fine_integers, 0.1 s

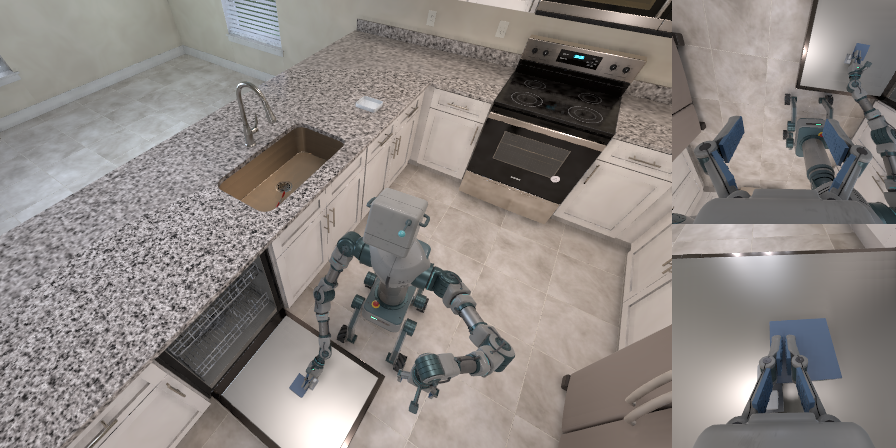R 633 -223 227, 81 -14 -57, -16 -99 2, 3. L 571 240 917, -1 0 -100, 0 -100 0, 96. Base. Camera 930 132 2086, -57 -31 -76, -47 88 0
63269,-22260,22696,26979,-1970,14050,300,57125,23969,91733,-31401,18,121,9600,0,0,0

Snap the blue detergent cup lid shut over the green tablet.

63121,-22358,25620,26971,-1965,14069,3498,57097,23988,91754,-31389,17,120,9600,4,-7,0
